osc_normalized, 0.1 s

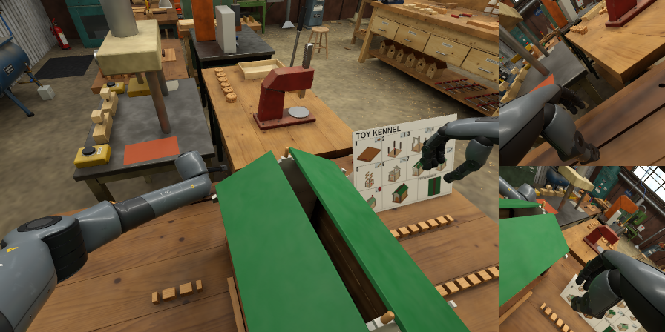R 475 -376 382, 0 1 -100, 90 43 0, 22, tips 16 27 124, 25 66 124, 6 66 125, -14 66 121. L 726 164 64, 1 -5 -100, -96 -27 0, 72, tips 17 -3 124, 28 -91 125, 6 -91 125, -17 -91 121. Base. Head 0 43. Camera 133 -1 708, 73 0 -68, 0 -100 0

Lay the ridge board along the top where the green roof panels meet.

[0.000, 0.000, 0.000, 0.000, 0.000, 0.000, 0.54, 0.000, 0.000, 0.000, 0.000, 0.000, 0.000, 0.000, 0.000, 0.000, 0.000, 0.000, 0.000, 0.000, 0.000, -0.008, 0.000, 0.000, 0.000, -0.50, 0.000, 0.000, 0.000, 0.000, 0.000, 0.000, 0.000, 0.000, 0.000, 0.000, 0.000, 0.000, 0.000, 0.000, 0.000, 0.000, 0.000]
